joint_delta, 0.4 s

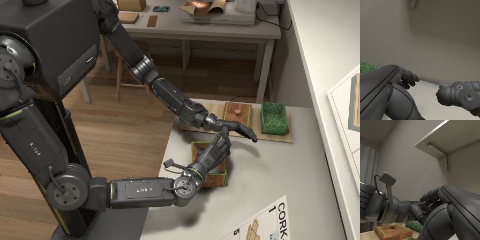R joints 25 15 -40 66 -46 47 108, 506 46 918, -11 90 -41, 64 38 66, 81, tips 13 -10 103, 18 89 104, 3 89 105, -11 90 102, -23 88 86. L joints 15 21 -40 87 -43 -30 133, 600 89 894, 64 -60 -48, -76 -61 -24, 81, tips 12 10 103, 18 -89 104, 3 -89 105, -10 -90 102, -23 -87 86. Torso joints 809. Base. Camera 632 -608 1602, -25 71 -66, 95 30 -3

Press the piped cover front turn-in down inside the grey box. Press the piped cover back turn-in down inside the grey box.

R470595423688435271661470t500520502i500482501m500483500r500482500l500487506 L536572447538646516443470t500477501i500517501m500517500r500517500l500517506 B500500500
